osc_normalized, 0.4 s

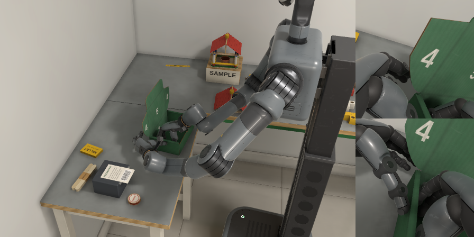R 518 55 29, 10 19 -98, 97 -25 5, 34, tips 14 20 124, 26 70 124, 6 71 124, -15 71 121. L 579 75 63, -9 -92 -38, -100 10 0, 96, tips 13 19 118, 29 -102 125, 6 -107 125, -18 -107 121. Base. Camera 82 1265 1152, 24 -76 -61, -96 -30 -1

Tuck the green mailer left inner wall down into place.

[0.001, 0.012, -0.016, 0.003, 0.012, -0.006, 0.31, 0.012, 0.011, -0.003, 0.000, 0.006, 0.000, 0.000, 0.000, 0.000, 0.000, 0.000, 0.000, 0.000, 0.000, 0.000, 0.000, 0.000, 0.000, -0.99, 0.014, 0.002, 0.001, 0.000, 0.000, 0.000, 0.000, 0.000, 0.000, 0.000, 0.000, 0.000, 0.000, 0.000, 0.001]
